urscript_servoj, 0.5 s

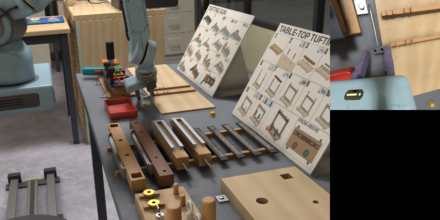R joints 24 53 9 122 75 30 -22, 499 -17 776, 21 51 -83, 97 1 25, 36. Torso joints 524. Base. Camera 177 -1427 1218, 24 91 -33, 96 -27 -4
servoj([0.4150, 0.9180, 0.1647, 2.1283, 1.3133, 0.5303, -0.3867])
rq_move(128)
set_torso([0.524])
set_base([0.000, 0.000, 0.0000])

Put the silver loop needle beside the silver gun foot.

servoj([0.4203, 0.9171, 0.1673, 2.1372, 1.3245, 0.5274, -0.4017])
rq_move(184)
